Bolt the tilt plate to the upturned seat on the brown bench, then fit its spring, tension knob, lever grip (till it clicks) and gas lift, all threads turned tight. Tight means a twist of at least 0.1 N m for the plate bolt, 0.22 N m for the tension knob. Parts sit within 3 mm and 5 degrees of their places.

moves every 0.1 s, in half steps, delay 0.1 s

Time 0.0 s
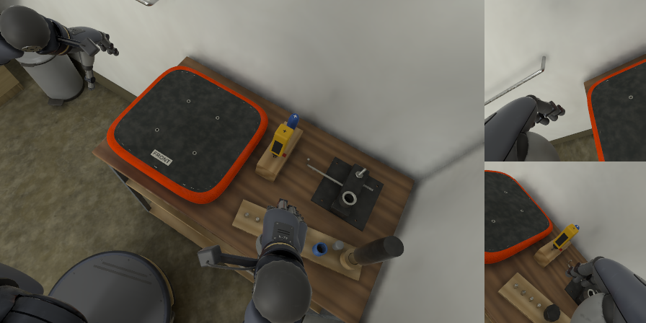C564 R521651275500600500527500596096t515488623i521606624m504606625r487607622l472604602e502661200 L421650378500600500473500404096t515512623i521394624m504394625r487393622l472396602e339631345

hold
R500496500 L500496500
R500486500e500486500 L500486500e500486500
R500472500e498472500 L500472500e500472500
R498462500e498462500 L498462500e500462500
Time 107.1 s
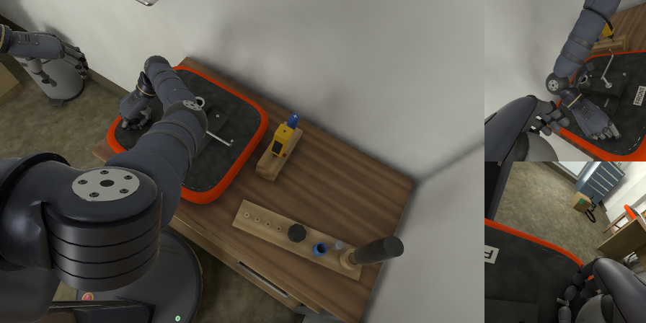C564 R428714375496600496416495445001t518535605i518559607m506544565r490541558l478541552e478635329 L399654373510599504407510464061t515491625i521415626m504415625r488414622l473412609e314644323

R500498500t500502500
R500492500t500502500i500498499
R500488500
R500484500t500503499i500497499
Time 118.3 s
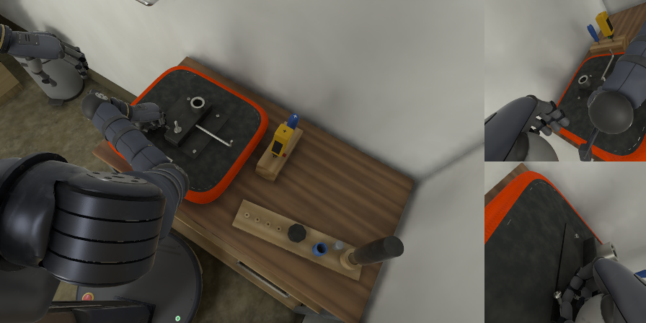C564 R443712373524596484574493567000t518541606i520552608m507544567r490541560l478541554e468657304 L399654373510599504407510464061t515491625i521415626m504415625r488414622l473412609e314644323

R488500501504508506500m499500500r500500499l501500500e498496508
R490500503504508506500m500500501r500499501e498494508
R490500503504510506500e496494508
R488500503504510506500m500500501r500500501l500500501e496496506
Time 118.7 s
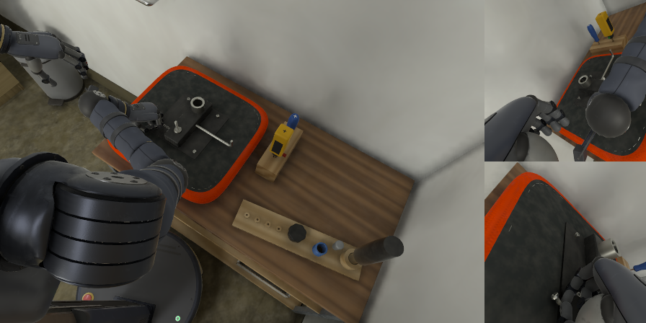C564 R441713373519597485578494562000t517541606i519552608m506544567r490541559l479541554e467656306 L399654373510599504407510464061t515491625i521415626m504415625r488414622l473412609e314644323

R486500503504508508500m500500501r500500501e498496506
R490500503504506506500e500496506
hold
hold
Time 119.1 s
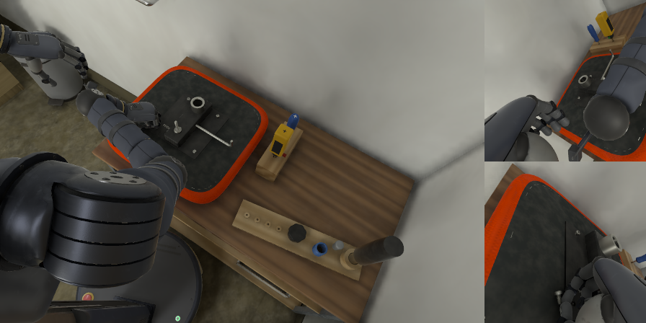C564 R438713374514598487582496557000t517541606i519552608m506544568r490541560l478540554e467655307 L399654373510599504407510464061t515491625i521415626m504415625r488414622l473412609e314644323

hold
hold
hold
R502500498
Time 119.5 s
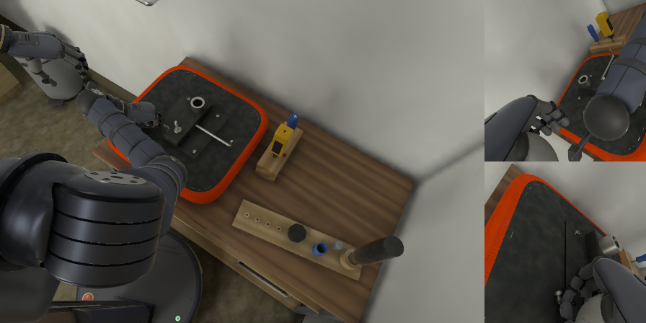C564 R438713374514598487582496557000t517541606i519552608m506544568r490541560l478540555e467655307 L399654373510599504407510464061t515491625i521415626m504415625r488414622l473412609e314644323

hold
hold
R500498500502498500500
R502498502506490498500r500500499e520500501
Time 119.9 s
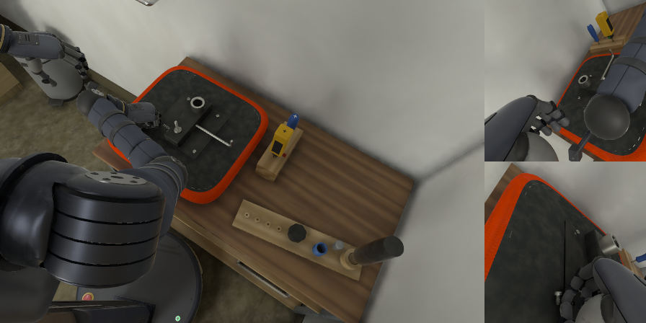C564 R438713373514598488581495558000t517541606i519552608m506544568r490541560l478540555e467655307 L399654373510599504407510464061t515491625i521415626m504415625r488414622l473412609e314644323

R506500504512482495500t501503499i501497498m500500499l501500499e538498504
R510500507516478495500m500500498r500501498
R510500507516476497500t500502499i500498499l500500499
R506502504512482499500m500500499r500500499
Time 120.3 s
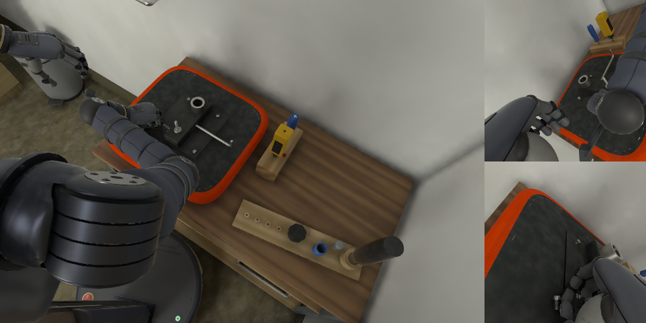C564 R440712375518598499573487567000t517541606i520552608m506544566r490542559l479540554e473655307 L399654373510599504407510464061t515491625i521415626m504415625r488414622l473412609e314644323

R500504502506490502500m500500501r500500501l500500501
R496506502504496502500t501502499
R496506502504498504500m500500502r500500501
R494506502t501502499i501497498
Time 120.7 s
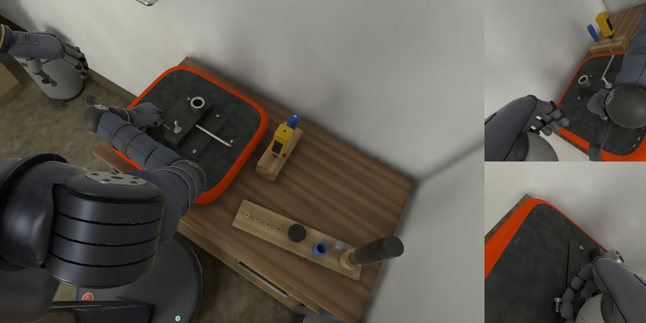C564 R440713376517598506568484572000t517541605i519553608m506544567r490542560l478540554e477656305 L399654373510599504407510464061t515491625i521415626m504415625r488414622l473412609e314644323

R494502502500500502500t501501500i501498499
R492500502500500502500i500499499
R490500505t500502499i500498498
R490500505t500503498i500497498m500500499l501500499
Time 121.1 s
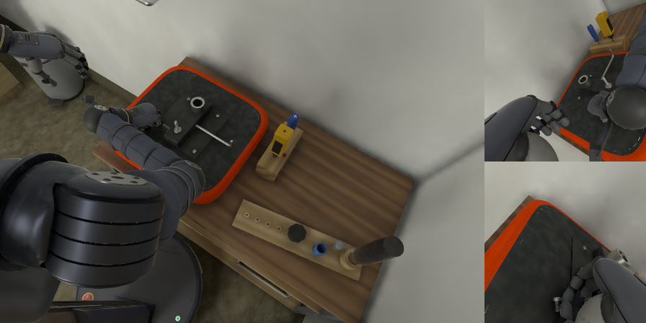C564 R439714377515599506568485572000t518541606i519553608m506544568r490542560l478540554e477656305 L399654373510599504407510464061t515491625i521415626m504415625r488414622l473412609e314644323

R492498502502498502500t500503499r500500499
R498492500502494502500t501503499m500500498
R504486498500488500500r500500498l500501499
R506484498500484500500i501496498m500501498r500501498
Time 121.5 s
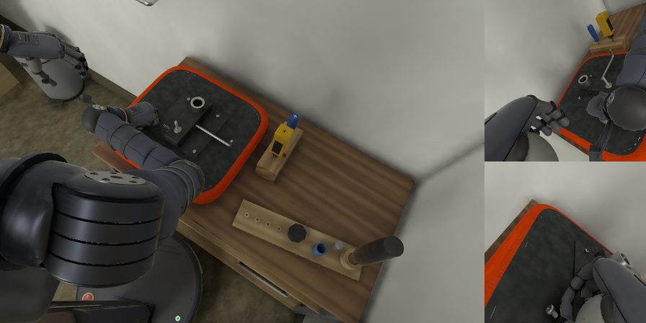C564 R437713377514599508566485574000t517541606i519553608m507544566r490542559l479540554e476656305 L399654373510599504407510464061t515491625i521415626m504415625r488414622l473412609e314644323

R504484498500484500500
R502490500l500500499
Rt500502499i500498499r500500501l500499500
Rm500499502r500499502l500499501
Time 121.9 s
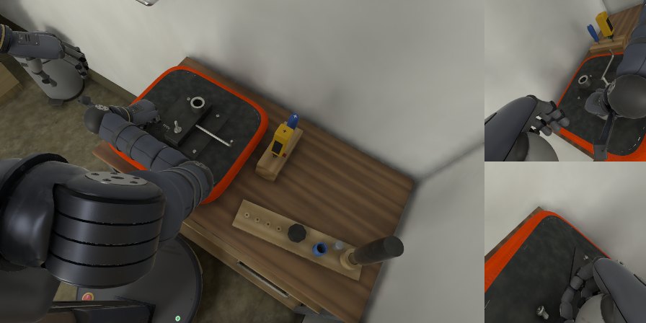C564 R438710377514599509559485579000t517541606i519552608m507545565r490543557l478541552e481656305 L399654373510599504407510464061t515491625i521415626m504415625r488414622l473412609e314644323

hold
R500498500500498500500m500500502l501500501
R500496500494488502500t501498500i500502500m500500502r500500502l501500502e518492505
R502494500488478505500t500491502i499508500m500498504r499500503l501499504
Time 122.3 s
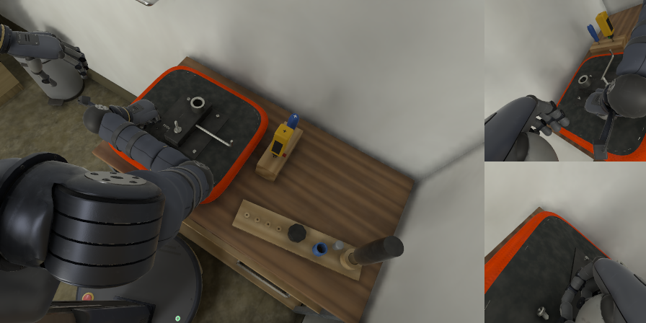C564 R438710377513599507556487582000t517541606i519553608m507544567r490542560l479540554e483655305 L399654373510599504407510464061t515491625i521415626m504415625r488414622l473412609e314644323

R502490502486472507500t500488501i498512500m500499505r500500504l500499503
R502490502484470507500t500489500m500500503l500500503
R500490502484466507500i499506500m500500502r500500502l500500502
R498488502486464507500t500498500i500502500m500501503r500500502
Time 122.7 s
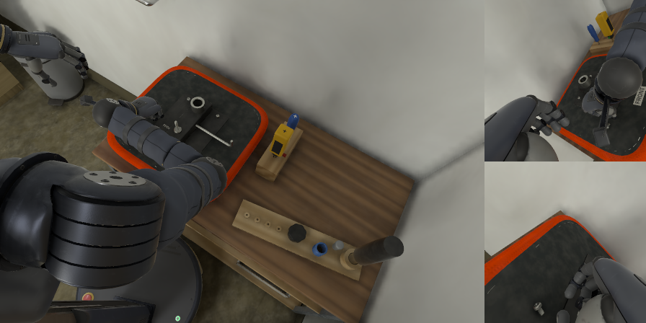C564 R438708377508600500539497592009t517530606i518564608m507543571r490542563l479540558e489653306 L399654373510599504407510464061t515491625i521415626m504415625r488414622l473412609e314644323

R498490502488466507500l500500501e537480510
R496490502490466505500r500499501l500500501e533478512
R496490500490464505500r500499501e529480512
R494490500490464505500e527480511
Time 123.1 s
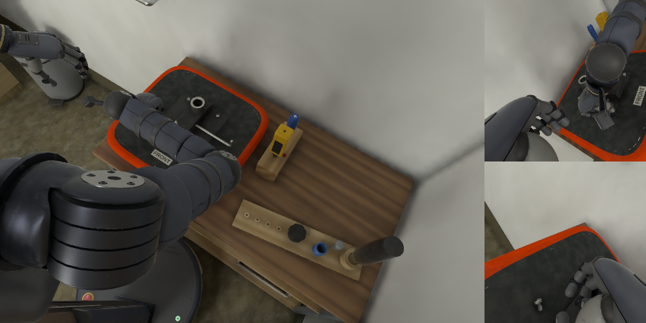C564 R437705377505600492509508599011t517529607i518565608m507544574r490541565l478539559e498648309 L399654373510599504407510464061t515491625i521415626m504415625r488414622l473412609e314644323

R496492502492464504500
R494492502492464504500
R494494500492464502500
R494492502494464502500
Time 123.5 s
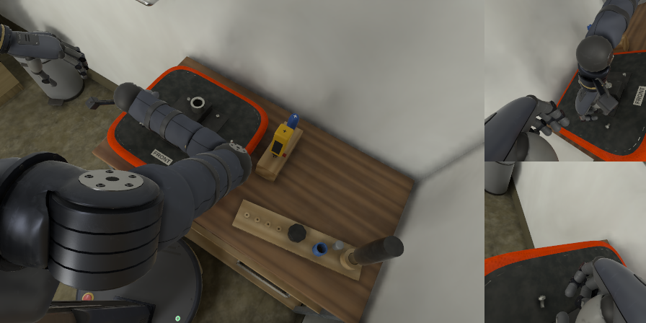C564 R436704377505599488485513598011t517529607i518565608m507544574r490541566l478539559e501645310 L399654373510599504407510464061t515491625i521415626m504415625r488414622l473412609e314644323

R494494500494462502500
R494496500496462500500
R494496500496464500500
R492496500496464502500
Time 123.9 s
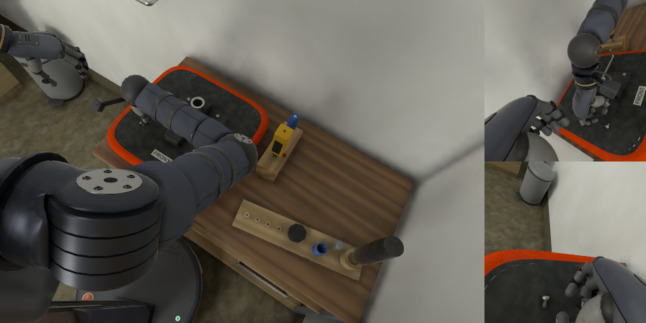C564 R434703377509599486458516589011t517529607i518565608m507544574r490541566l478539559e504641314 L399654373510599504407510464061t515491625i521415626m504415625r488414622l473412609e314644323

R492496500498462502500
R492498500500462500500
R492498500500464500500e501478522
R492498500498464500500
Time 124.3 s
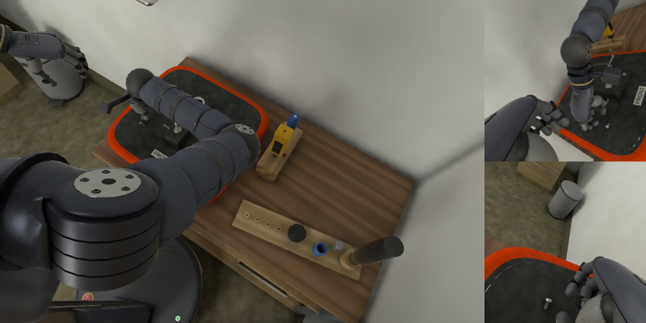C564 R433702378512599488432517571011t517529607i518565608m507544574r490541566l478539559e505635318 L399654373510599504407510464061t515491625i521415626m504415625r488414622l473412609e314644323

R492498500500462500500
R492500500500462502500
R494500498500462502500
R494500500500462502500
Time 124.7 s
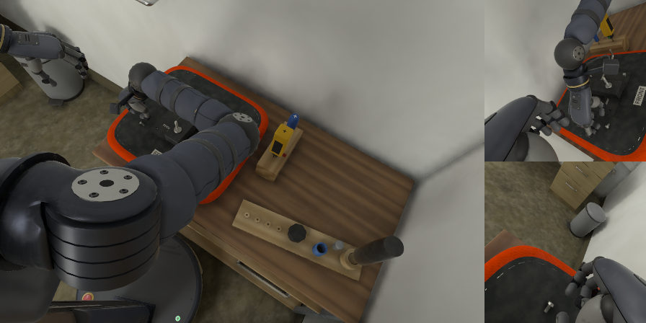C564 R431702378515599492414517549011t517529607i518565608m507544574r490541566l478539559e504632322 L399654373510599504407510464061t515491625i521415626m504415625r488414622l473412609e314644323

R496502498500464502500
R496502498502464502500
R496502500502462504500
R496504500500462504500
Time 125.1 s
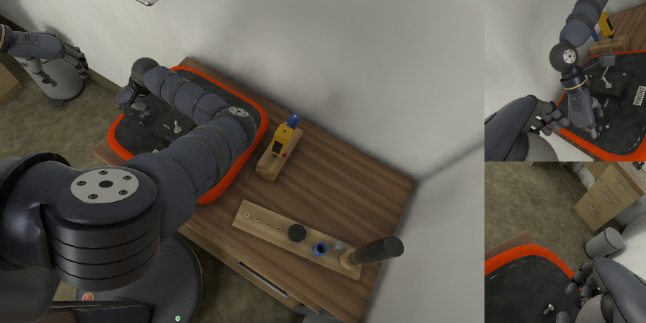C564 R430703378515599496405515526011t517529607i518565608m507544574r490541566l478539559e503631323 L399654373510599504407510464061t515491625i521415626m504415625r488414622l473412609e314644323

R496504500502464506500
R496504500502464506500
R500506498502462506500
R500508498502462508500
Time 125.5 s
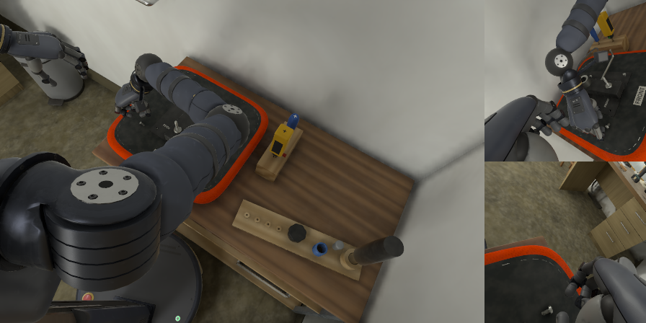C564 R429704378510599502401510495011t517529607i518565608m507544574r490541566l478539559e499632325 L399654373510599504407510464061t515491625i521415626m504415625r488414622l473412609e314644323

R500510498502464508500
R500510500503464510500
R500510500503464510500
R502512500503464510500
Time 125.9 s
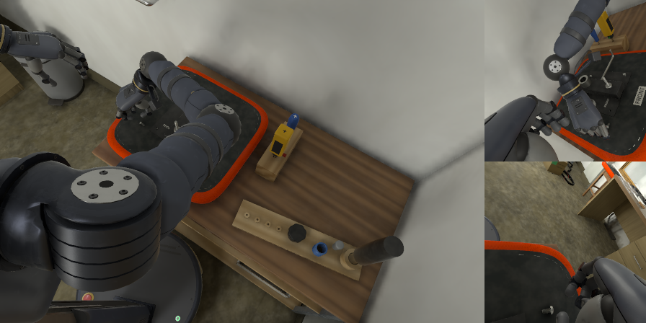C564 R429706378503600505404504471011t517529607i518565608m507544574r490541566l478539559e495633326 L399654373510599504407510464061t515491625i521415626m504415625r488414622l473412609e314644323

R502510500501464510500
R504512498501464510500
R502512500503464512500
R502510500503466512500
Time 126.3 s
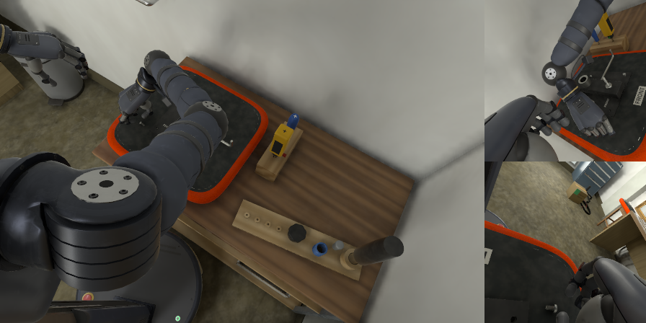C564 R429709378492600506418497443011t517529607i518565608m507544574r490541566l478539559e486634329 L399654373510599504407510464061t515491625i521415626m504415625r488414622l473412609e314644323

R502508500502470508500
R502508500502474506500
hold
R500500500500496502500
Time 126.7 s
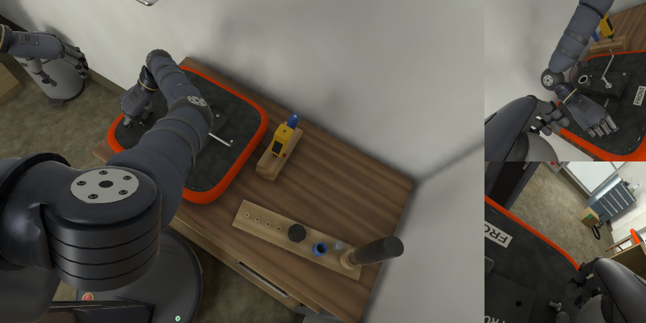C564 R429710378486599505429493430011t517529607i518565608m507544574r490541566l478539559e480633331 L399654373510599504407510464061t515491625i521415626m504415625r488414622l473412609e314644323

hold
R500500500
hold
R500502500
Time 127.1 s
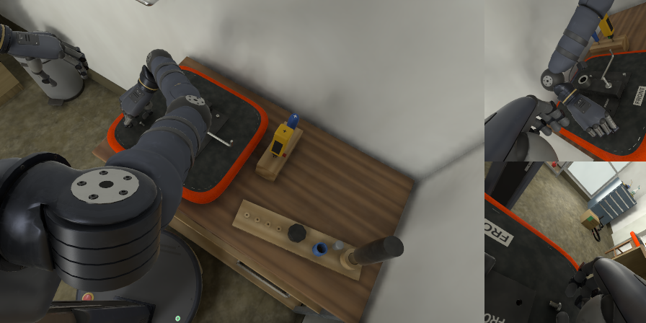C564 R429710378485599505430493429011t517529607i518565608m507544574r490541566l478539559e480633331 L399654373510599504407510464061t515491625i521415626m504415625r488414622l473412609e314644323

R500512500
R498520500500500498500
R498520500
R500514500
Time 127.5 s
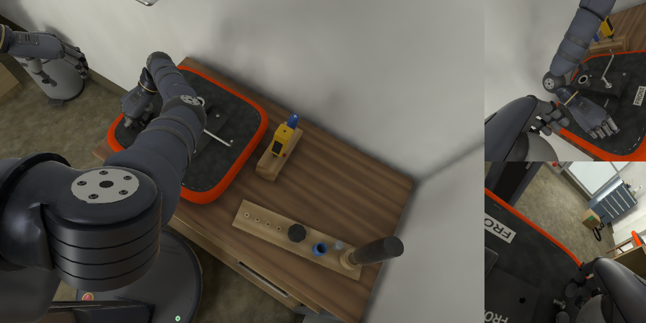C564 R429714378486599505430493429011t517529607i518565608m507544574r490541566l478539559e476633331 L399654373510599504407510464061t515491625i521415626m504415625r488414622l473412609e314644323

hold
hold
Rt500504501i500496500
Rt500505500i500495500
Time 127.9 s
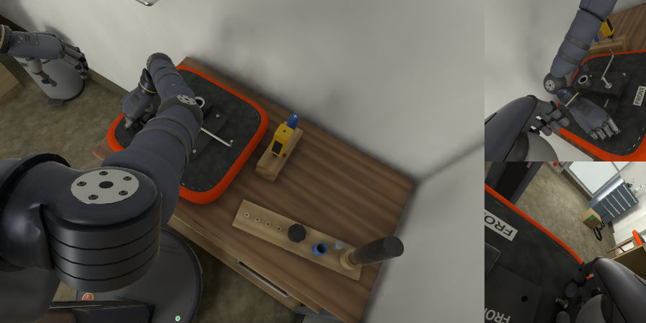C564 R429714378486599505430494429011t517529606i518565608m507544574r490541566l478539559e475633331 L399654373510599504407510464061t515491625i521415626m504415625r488414622l473412609e314644323

R500504498i500495500
Ri500495500
Ri500495500
Ri500495500
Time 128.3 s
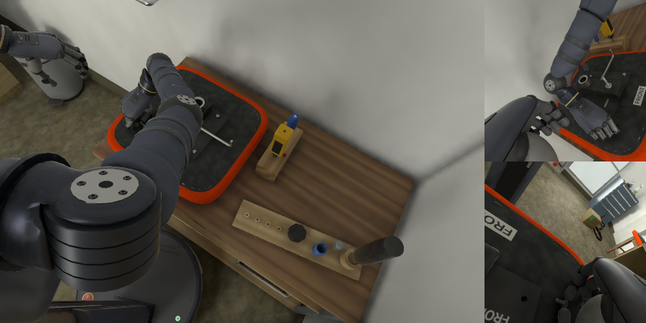C564 R429714378486599505430494429003t517534606i518560608m507544574r490541566l478539559e476633331 L399654373510599504407510464061t515491625i521415626m504415625r488414622l473412609e314644323

Rt500502500i500495500
Rt500500501i500498500
Rt500501499i500499499m500500499
Rt501502498i501498498m500500497r500500497l501500498
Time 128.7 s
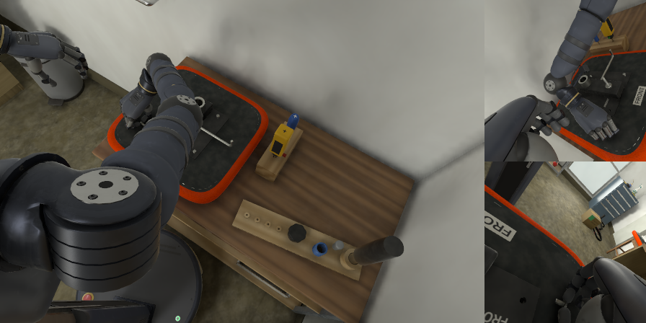C564 R428714378486599505430493429001t517534606i519556608m507544574r490541566l478539559e475633331 L399654373510599504407510464061t515491625i521415626m504415625r488414622l473412609e314644323

hold
R502498500t501503499i501496499m500500497r500500497l501500497
R502492500m500500497r500500497
R502486500m500500497l500500498
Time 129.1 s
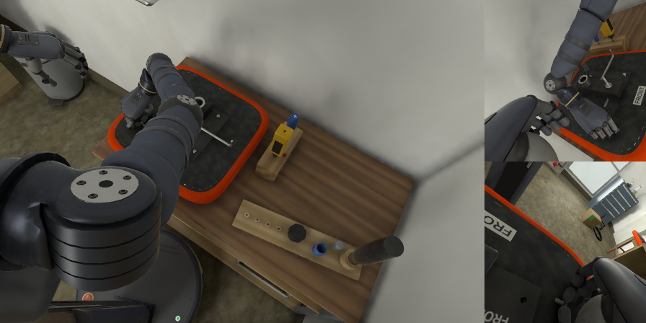C564 R429713378486599505429494429000t518535605i519556607m507544570r490540562l479540557e476633331 L399654373510599504407510464061t515491625i521415626m504415625r488414622l473412609e314644323

R500484500t500503499m500500497r500500497l500500498
R500482500
R500482500t500504499i500496498m500500497r500501497l500501498e520492503
R500482500e520490503
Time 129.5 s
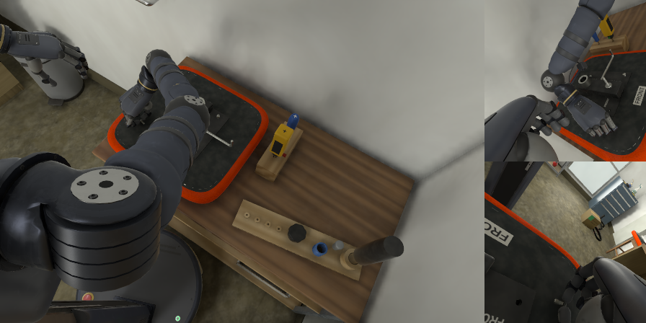C564 R429710378486599505429494429000t518535606i519556608m507544567r490540560l479540555e479633331 L399654373510599504407510464061t515491625i521415626m504415625r488414622l473412609e314644323

R500482500e514494499
Ri500498499m500500498r499501499l500501499e506496500
Rt500501500i500498500l500501499
Rt500502502i500499502m499500509r500499508l500498506
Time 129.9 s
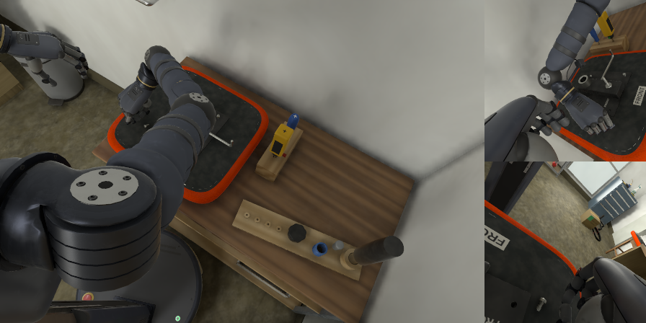C564 R429707378486599505429494429000t518538605i519552606m507544565r490542558l478541553e482631331 L399654373510599504407510464061t515491625i521415626m504415625r488414622l473412609e314644323

R498498500t500503502
R500500498t500504501l501498506
R510506493502498492500t500501499i500499499m500500503
R512508491503496490500t500502498i500496498m500500499r500500499l501501499
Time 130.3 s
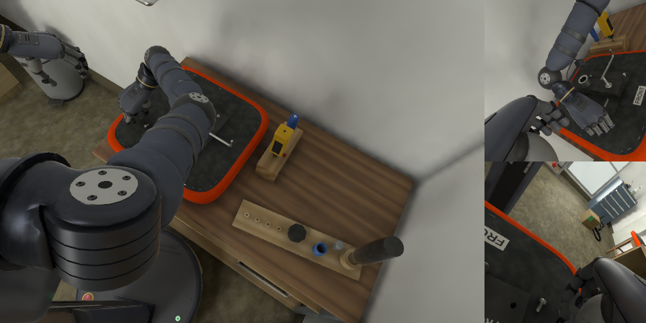C564 R429708378487599505430494429000t518540607i519552609m506544574r490540566l479539559e482631331 L399654373510599504407510464061t515491625i521415626m504415625r488414622l473412609e314644323

Rm500500497r500500497l500500498
Rm500500497l500500497
Rm500500497r500500497l500500498
R506504496500498496500m500500497r500501498l500501498
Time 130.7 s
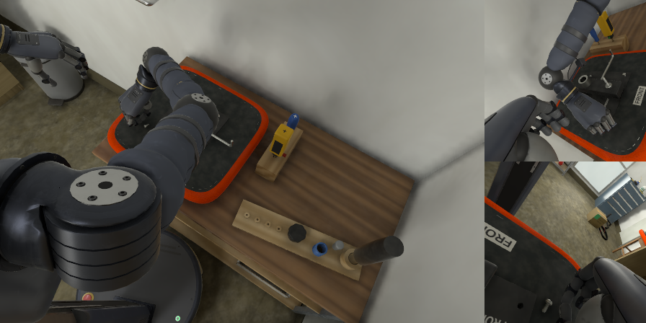C564 R430708377490599506431498428000t518540606i519551608m506544571r490540563l479539557e484631331 L399654373510599504407510464061t515491625i521415626m504415625r488414622l473412609e314644323

R515510487499496488500r500501498
R523514485497494484500l500501499
R523514485497494484500
R513512489497496490500i500498499
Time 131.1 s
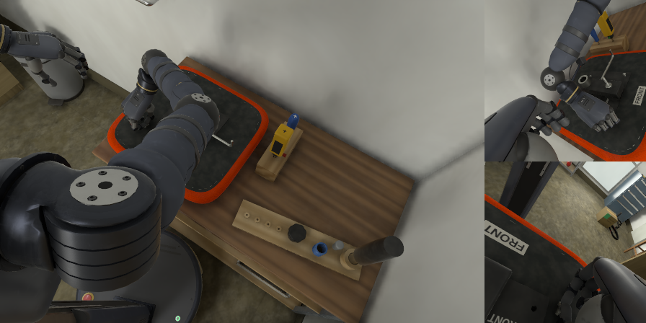C564 R434711374499600505433503426000t518540606i519551608m506544568r490541561l478540555e484631331 L399654373510599504407510464061t515491625i521415626m504415625r488414622l473412609e314644323

R506512494500498496500t500502499
R502510498500500498500
R500508500
R498506500500508500500
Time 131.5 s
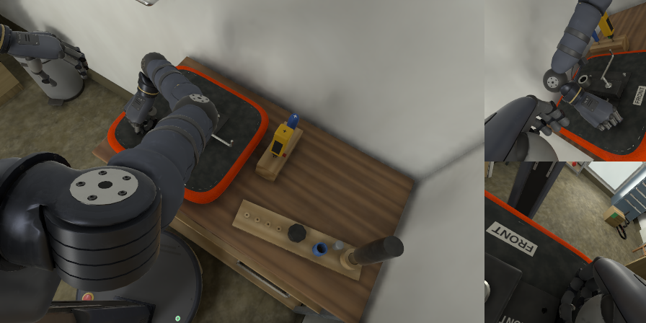C564 R436713373503600504434505425000t517540606i519551608m506544568r490541561l478540555e483632331 L399654373510599504407510464061t515491625i521415626m504415625r488414622l473412609e314644323

R496504502500520500500
R496502502500528500500i500499499
R494500502500532500500t500501499
R494500504500532500500
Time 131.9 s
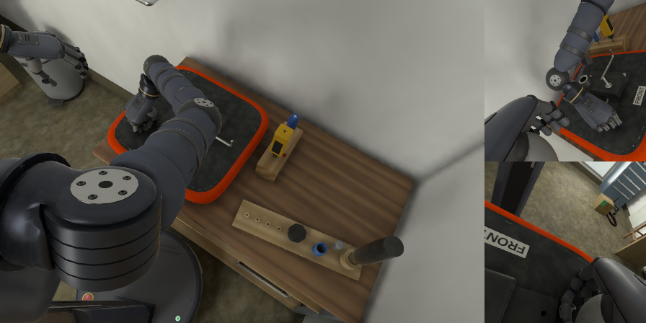C564 R435714374503600503421505439000t517540606i519551608m506544568r490541561l478540555e487634329 L399654373510599504407510464061t515491625i521415626m504415625r488414622l473412609e314644323

R496500504500532500500
R496500504500534500500
R496500504500534500500i501499499e527502488
R496500504500532502500
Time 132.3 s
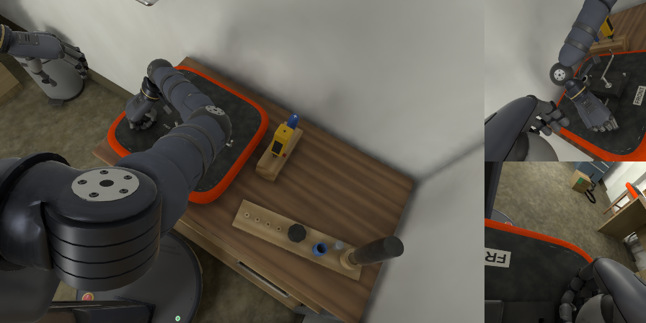C564 R434714374504600502409505458000t517539606i519551607m506544568r490541561l478540555e490635326 L399654373510599504407510464061t515491625i521415626m504415625r488414622l473412609e314644323

R496500504502532502500t501503498i501498498
R496500504502532500500t501504498i500497498m500501498r500501498l501500498
R496500504500532500500
R498500504500532500500i500497499m500500497r499501497l500501498
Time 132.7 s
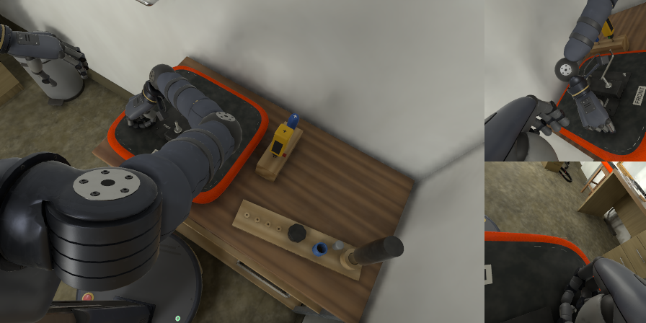C564 R433714376505600502402505481000t518540605i520551607m506544567r490542560l479540554e496636323 L399654373510599504407510464061t515491625i521415626m504415625r488414622l473412609e314644323

R498500504500532500500t500504499i500496499m500500498
R498500504500530500500l500501499
R498500504500526500500t500502499i500498499
R498500502500518500500m500500501r500500501l501499501
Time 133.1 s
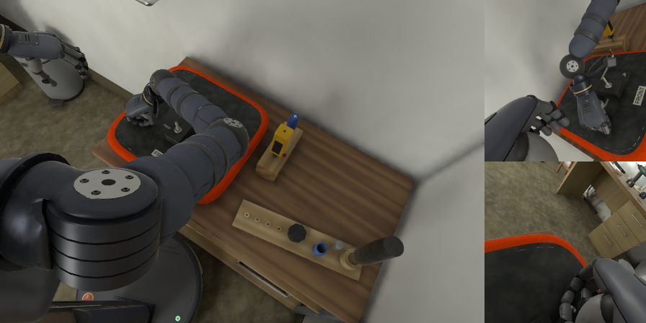C564 R433714377505600500400505507000t517540606i519551608m506544565r490542558l478542553e500637320 L399654373510599504407510464061t515491625i521415626m504415625r488414622l473412609e314644323

Ri501499499m500500502r500499502
R500500500t501503498i501497498
Rt501504498m500500501r501500500
Ri500496498m500500499r500501499l500501499
R500500502500508500500m500500498r500501498
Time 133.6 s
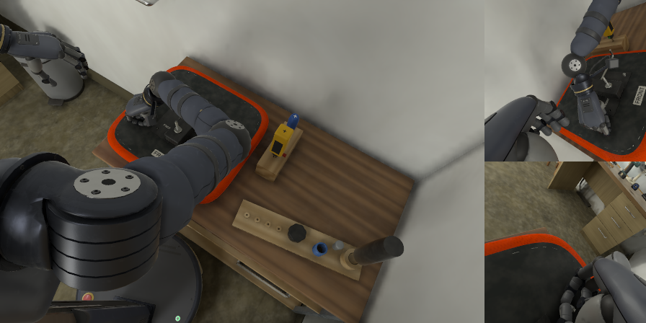C564 R433714377505600500401505510000t517540606i520551607m506544567r490541560l479540554e501637320 L399654373510599504407510464061t515491625i521415626m504415625r488414622l473412609e314644323

R500500504500518500500
R502500504500526500500l500500499e516496495
R502500504500530500500
R502500506500534500500
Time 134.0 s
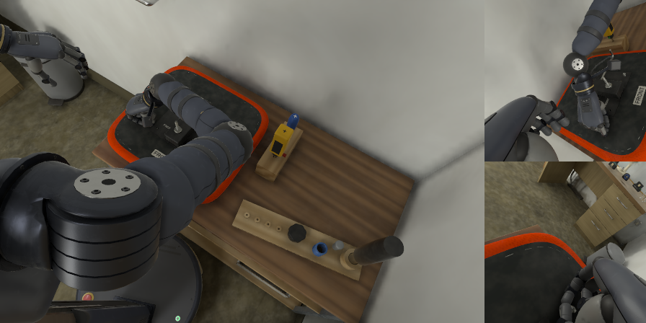C564 R433714377505600499403505522000t517540606i519551607m506544565r490542558l478541553e502637319 L399654373510599504407510464061t515491625i521415626m504415625r488414622l473412609e314644323

R500500506500534500500
R500500506502532500500
R500500506502532500500
R500500504500534500500t500502499i500498499
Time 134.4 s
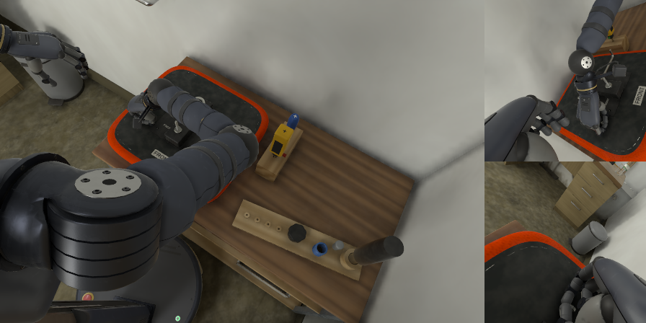C564 R433714379505600499413505549000t517540606i519550607m506544565r490542558l478541552e505638316 L399654373510599504407510464061t515491625i521415626m504415625r488414622l473412609e314644323

R502500506500534500500t501504499i501497499m500500501r500500501l501500501
R502500506500534500500t501504498i501497498
R502500504500534500500r499500500
R502500504500534500500m500500499r500500499l500500499
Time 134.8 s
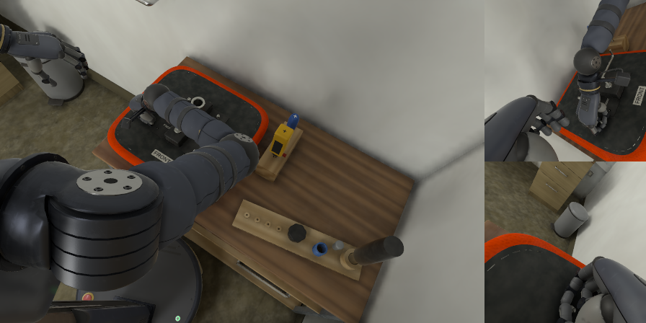C564 R433714380504600497428505569000t518540606i520551607m506544566r490542559l479541553e505642312 L399654373510599504407510464061t515491625i521415626m504415625r488414622l473412609e314644323

R502500506500534500500l500500499
R502500504500530500500
R502500504500526500500
R500496502496512498500
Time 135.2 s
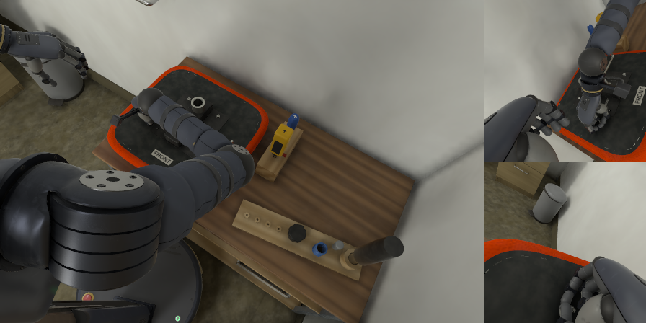C564 R434714381503600496447505584000t518540606i520551607m506544565r490542558l478541552e502646308 L399654373510599504407510464061t515491625i521415626m504415625r488414622l473412609e314644323

R498490500490492495500t500502499i500498499
R498484502487478491500t500501500i499500500m500500501r500500501l500500501
R496482502487472491500t500495500i499507500m500499505r500500503l501498502
R498484504490468495500t500490501i498513500m500498505r500499504l501498505e498466536
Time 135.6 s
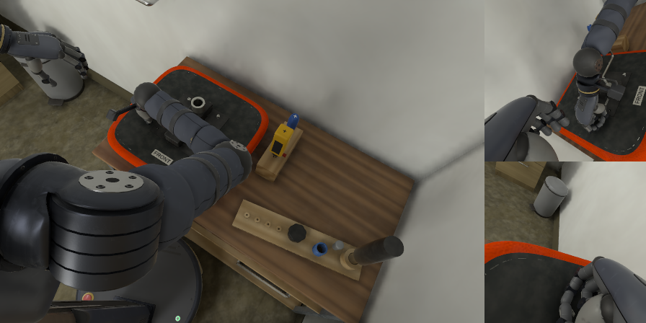C564 R434711381508599490441513580000t517540606i519552608m506544565r490542558l478541553e501642314 L399654373510599504407510464061t515491625i521415626m504415625r488414622l473412609e314644323

R500490504496464496500t500489500i498513500m500500507r500498507l500499503e502470528
R502494504500464498500m500500505l500500503
R502494504500464500500m500501504l500500502
R504494504500464502500t500499500l501499502
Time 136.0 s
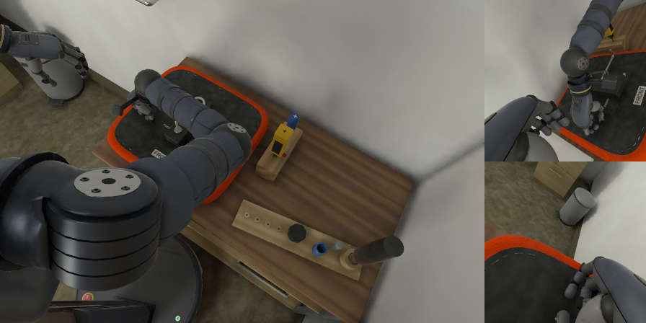C564 R434710382514598489425517564009t517529606i518565608m506543572r490540564l478539556e501638319 L399654373510599504407510464061t515491625i521415626m504415625r488414622l473412609e314644323

R502494504500464502500r500500501l500500502
R502494504500464502500
R502494504500464502500i500499500
R502496502500464504500
